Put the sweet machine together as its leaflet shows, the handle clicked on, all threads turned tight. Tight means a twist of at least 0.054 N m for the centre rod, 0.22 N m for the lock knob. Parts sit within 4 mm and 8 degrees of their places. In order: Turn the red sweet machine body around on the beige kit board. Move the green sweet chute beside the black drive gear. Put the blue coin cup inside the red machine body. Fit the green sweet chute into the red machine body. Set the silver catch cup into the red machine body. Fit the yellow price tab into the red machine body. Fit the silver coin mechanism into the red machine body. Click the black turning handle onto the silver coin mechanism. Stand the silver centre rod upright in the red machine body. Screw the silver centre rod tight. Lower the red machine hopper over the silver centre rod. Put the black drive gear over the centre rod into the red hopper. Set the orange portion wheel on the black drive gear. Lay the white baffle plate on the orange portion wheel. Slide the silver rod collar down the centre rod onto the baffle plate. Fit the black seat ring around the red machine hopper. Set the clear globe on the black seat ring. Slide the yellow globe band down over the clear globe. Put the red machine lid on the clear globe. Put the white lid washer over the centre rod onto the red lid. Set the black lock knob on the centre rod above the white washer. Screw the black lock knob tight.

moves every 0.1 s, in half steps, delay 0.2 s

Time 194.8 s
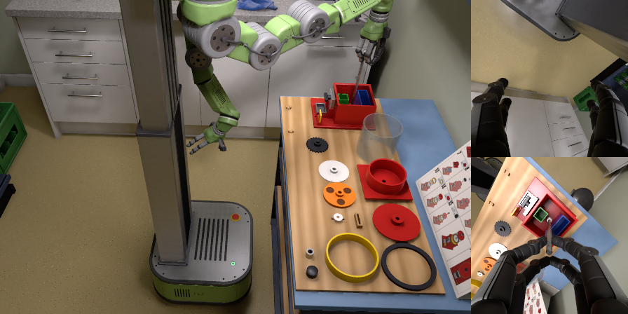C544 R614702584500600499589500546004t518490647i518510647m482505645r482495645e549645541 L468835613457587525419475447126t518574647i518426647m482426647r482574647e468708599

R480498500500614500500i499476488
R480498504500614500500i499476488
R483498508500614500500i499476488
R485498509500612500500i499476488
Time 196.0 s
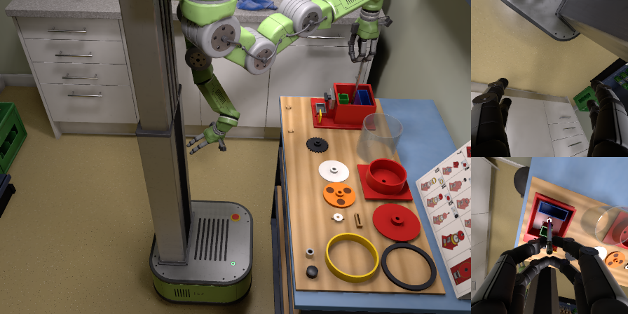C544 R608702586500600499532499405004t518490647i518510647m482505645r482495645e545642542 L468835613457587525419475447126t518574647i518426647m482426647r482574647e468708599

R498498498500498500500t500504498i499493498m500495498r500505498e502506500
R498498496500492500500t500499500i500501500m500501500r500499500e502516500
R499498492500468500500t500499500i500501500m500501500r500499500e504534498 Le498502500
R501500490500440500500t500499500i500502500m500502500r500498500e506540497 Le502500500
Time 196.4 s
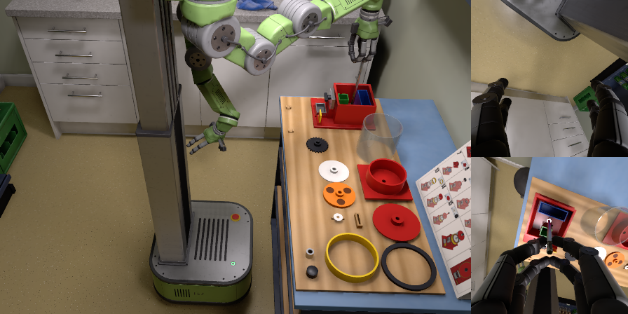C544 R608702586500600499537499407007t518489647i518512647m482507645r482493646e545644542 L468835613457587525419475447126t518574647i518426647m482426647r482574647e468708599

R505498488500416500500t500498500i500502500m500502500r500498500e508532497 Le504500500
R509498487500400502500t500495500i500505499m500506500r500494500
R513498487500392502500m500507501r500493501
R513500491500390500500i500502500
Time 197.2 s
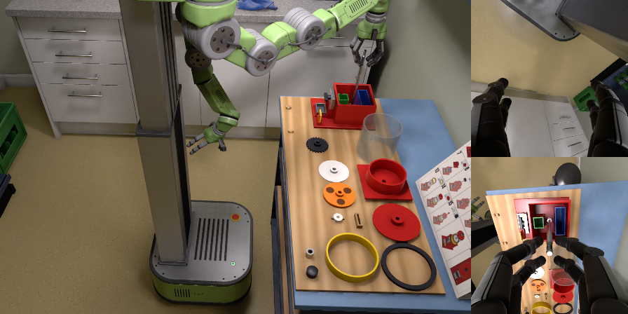C544 R613702583500600499599500515017t518483647i518517647m482515646r482485646e549652541 L468835613457587525419475447126t518574647i518426647m482426647r482574647e468708599

R511498507500390500500m500501500
R509498509500388500500
R507498511500388500500
R503498514500390500500
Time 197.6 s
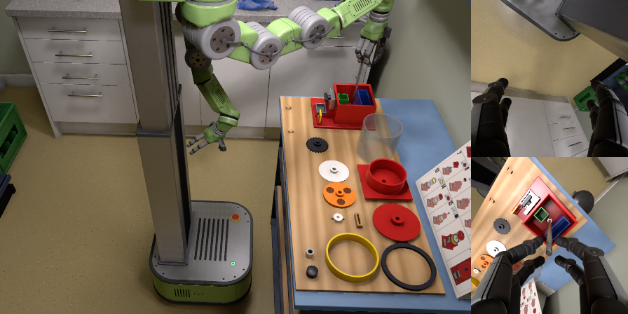C544 R615702585500600499558500582017t518483647i518516646m482516646r482484646e552651543 L468835613457587525419475447126t518574647i518426647m482426647r482574647e468708599

R499498514500390500500
R497498514500390500500
R493496515502390500500
R491498513500390500500t500504499i500498500m500498500r500502500
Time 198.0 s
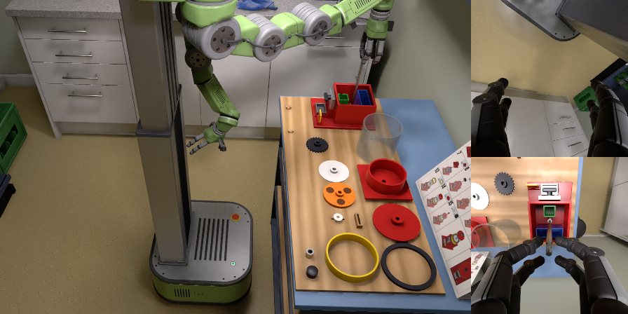C544 R616702589500600499481501598017t518483647i518517646m482516646r482484646e553649545 L468835613457587525419475447126t518574647i518426647m482426647r482574647e468708599

R487498511500388500500t500506499i500496500m500496500r500504500
R485496509500390500500r500504500
R482500506500390500500t500505500i500496500m500495500r500505500
R480498504500392500500t500499500i500496500m500495500r500505500
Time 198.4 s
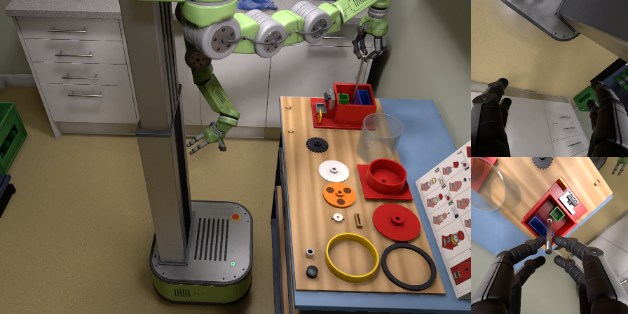C544 R614702592500600500416500555010t518488646i518514646m482513646r482487646e552650547 L468835613457587525419475447126t518574647i518426647m482426647r482574647e468708599

R482498502500406500500i500496500r500505500
R484500499500424500500i500501500m500495500r500505500
R490500497500456500500m500495500r500505500
R496498496i500499500m500498500r500502500
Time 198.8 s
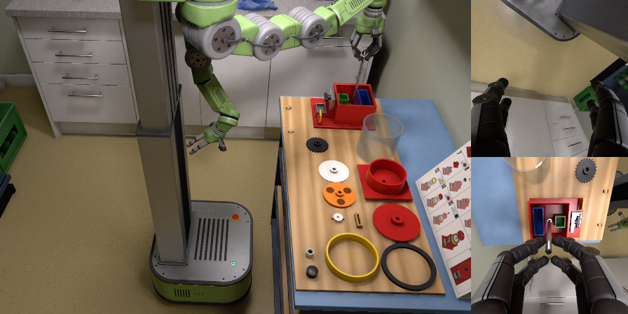C544 R611702593501600500401500485009t518487647i518512647m482508647r482493647e550655547 L468835613457587525419475447126t518574647i518426647m482426647r482574647e468708599

R500498496500498500500t500506498i500490497m500493496r500508496
Rt500513495i500481492m500484491r500516491
R498498496t500516492i500476488m500478487r500522487
R498496496500506500500t500515493
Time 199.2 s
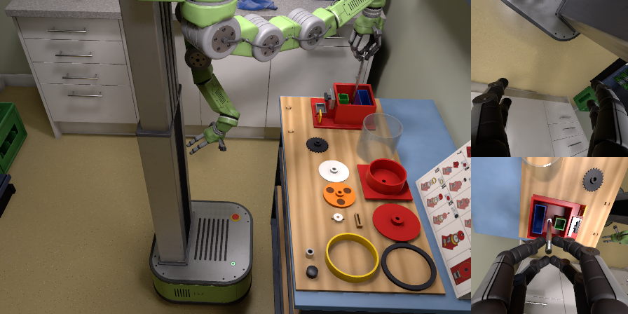C544 R611702592500600500402500482005t518489646i518510646m482506646r482495646e550655547 L468835613457587525419475447126t518574647i518426647m482426647r482574647e468708599

R502496498500530500500m500480489r500520489
R508496497500558500500
R512496495500586500500
R511498491500602500500
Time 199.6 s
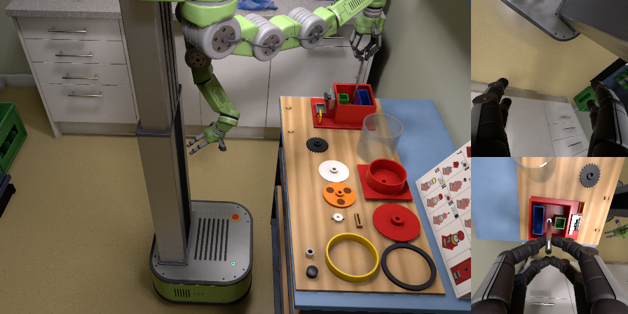C544 R612702593500600500400500503004t518489646i518509646m482506645r482495645e551653547 L468835613457587525419475447126t518574647i518426647m482426647r482574647e468708599

R513498489500610498500
R511496487500610498500
R507496483500612498500
R504498482502612500500
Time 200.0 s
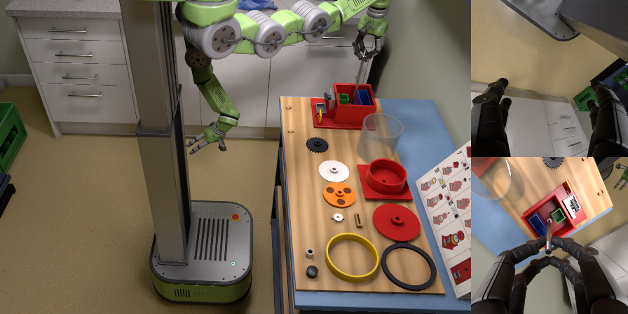C544 R615702591500600499431501572004t518489646i518509646m482506645r482495645e553648547 L468835613457587525419475447126t518574647i518426647m482426647r482574647e468708599

R502498480502612500500
R496496480500610500500
R492498481500610500500
R490498481500612500500
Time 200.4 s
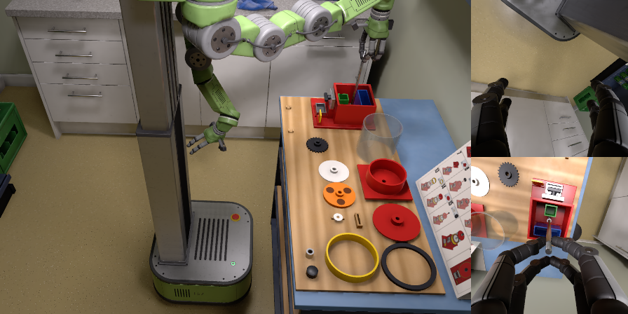C544 R617702588500600500505500600004t518489646i518509646m482506645r482495645e553647544 L468835613457587525419475447126t518574647i518426647m482426647r482574647e468708599

R486498481500612500500
R482498484500612500500
R481498488500610500500
R479498492500612500500
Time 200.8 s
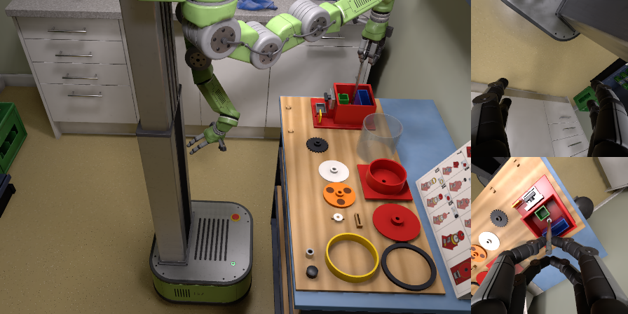C544 R615702584500600500576500565004t518489646i518510646m482506645r482495645e550645542 L468835613457587525419475447126t518574647i518426647m482426647r482574647e468708599

R479498494500612500500
R478498498500610500500
R478498502500612500500
R480498506500612500500
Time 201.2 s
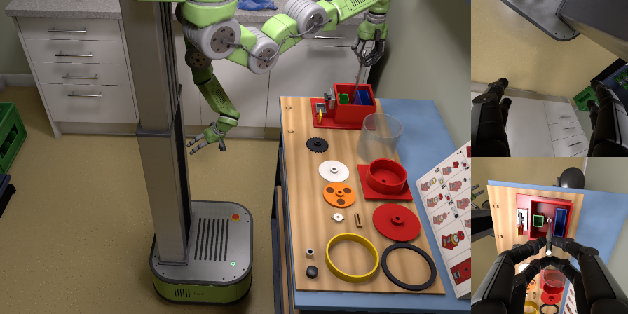C544 R612702583500600500599500490004t518489646i518510646m482506645r482495645e547642540 L468835613457587525419475447126t518574647i518426647m482426647r482574647e468708599

R483498510500612500500
R485498511500608500500
R489498511502594500500
R491498509502576498500
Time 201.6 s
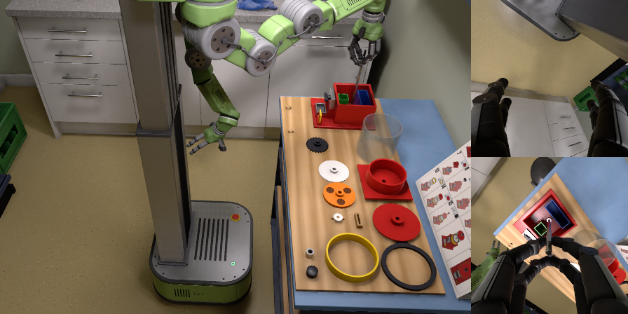C544 R608702585500600499554500416004t518489646i518510646m482506645r482495645e545643541 L468835613457587525419475447126t518574647i518426647m482426647r482574647e468708599

R495498507500546498500
hold
hold
hold
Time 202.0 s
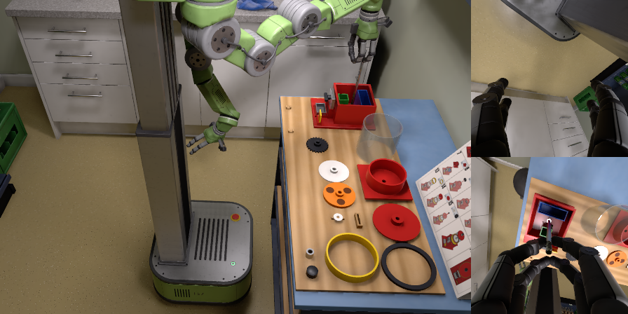C544 R608702586500600499529499404004t518490646i518510646m482506645r482495645e545643542 L468835613457587525419475447126t518574647i518426647m482426647r482574647e468708599

R498498498500496500500t500507497i500488495m500489495r500511495e502508500
R498498498500490500500t500501500i500499500m500499500r500501500e502516500
R499498494500468500500t500499500i500501500m500501500r500499500e504534500 Le498502500
R501498490500440500500t500498500i500501500m500501500r500499500e506540497 Le502500500
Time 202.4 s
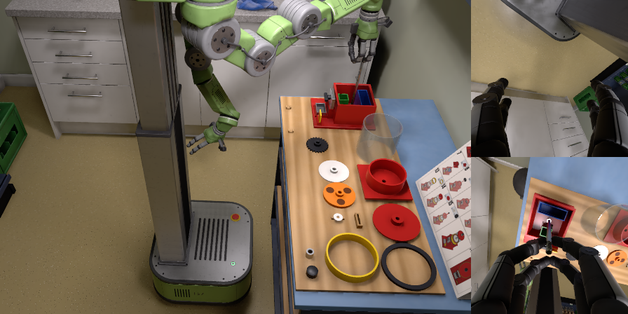C544 R608702586500600499532499405006t518489646i518511647m482506646r482495646e545644542 L468835613457587525419475447126t518574647i518426647m482426647r482574647e468708599

R505498486500414502500t500498499i500501499m500502499r500498499
R509500485500398502500t500497499i500501499m500502499r500498499
R513498487500392500500t500498500i500503499m500503500r500497500
R513498491500390500500r500497500
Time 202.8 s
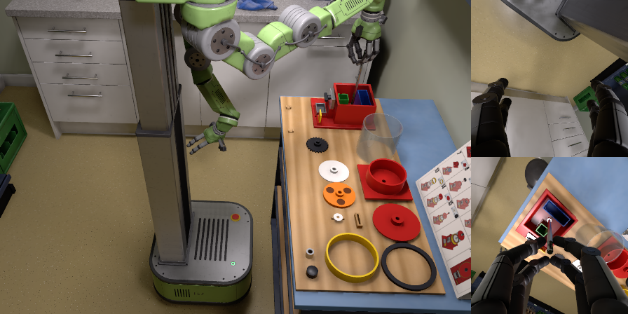C544 R609702584500600499578500437010t518487645i518513646m482508645r482492645e546651541 L468835613457587525419475447126t518574647i518426647m482426647r482574647e468708599

R514498495500388500500m500504500r500496500
R514498497500390500500t500499501m500505501r500494501
R514498501500390500500m500505501
R514498503500388500500m500504501r500496501
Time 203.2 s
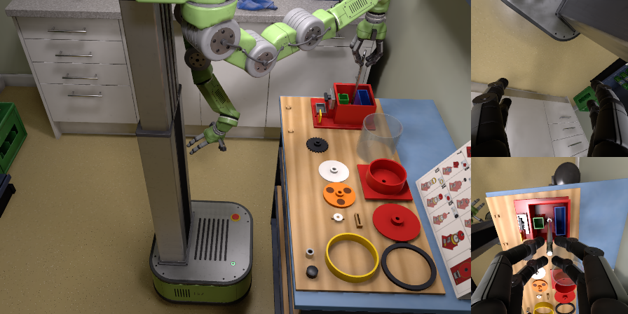C544 R613702584500600499598500522015t518485646i518516646m482513646r482487646e549652541 L468835613457587525419475447126t518574647i518426647m482426647r482574647e468708599

R513498507500390500500t500499500
R509498509500390500500
R507498511500388500500r500499500
R503498514500388500500
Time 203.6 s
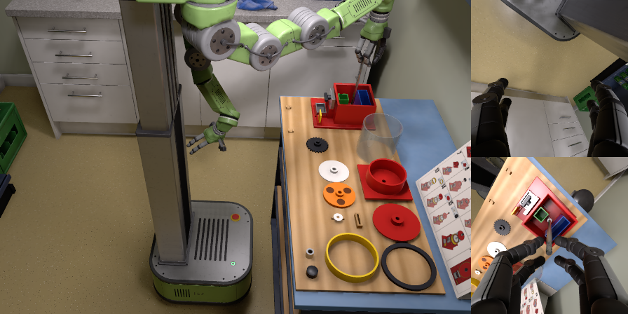C544 R616702586500600499551501586016t518484646i518516646m482516646r482484646e552652543 L468835613457587525419475447126t518574647i518426647m482426647r482574647e468708599

R499498514500390500500
R497498514500390500500
R493498515500388500500
R491498513500390500500t500502500i500499500m500497500r500502500
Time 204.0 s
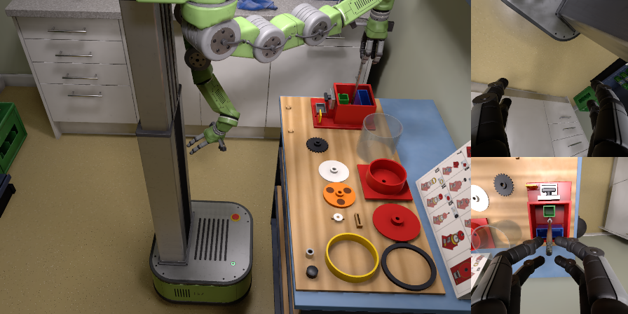C544 R616702589500600499474501596016t518484646i518516646m482516646r482484646e553650545 L468835613457587525419475447126t518574647i518426647m482426647r482574647e468708599

R487498511500390500500t500505500i500496500m500495500r500505500
R487496509502390500500
R482500506500388502500t500505500m500495500r500505500
R480500504500392500500t501500500i500496500m500495500r500505500
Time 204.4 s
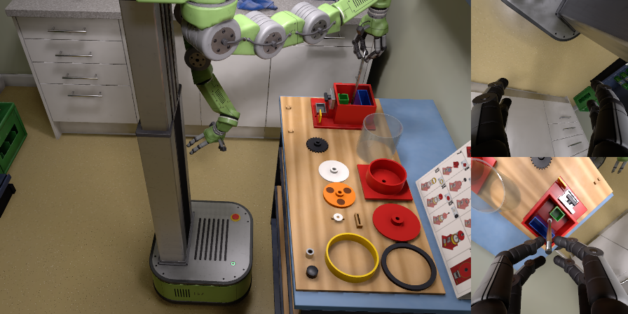C544 R614702592500600500417500556010t518487647i518513646m482512647r482487646e552651547 L468835613457587525419475447126t518574647i518426647m482426647r482574647e468708599

R482498502500406500500t500499500m500495500r500505500
R484498499500424500500i500496500m500495500r500505500
R490498497500456500500t500501500i500500501m500498500r500503500
R496500496500484500500t500507497i500492496m500492496r500508496
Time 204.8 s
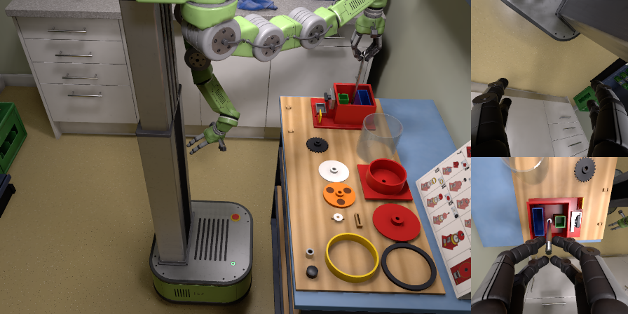C544 R611702593500600500401500486008t518487647i518511647m482507647r482493647e551655547 L468835613457587525419475447126t518574647i518426647m482426647r482574647e468708599

Rt500513494i500484492m500484491r500516491
Rt500517492i500478488m500478487r500521487
R498498496500506500500t500515493m500480488r500520489
R502496498500530500500m500480489
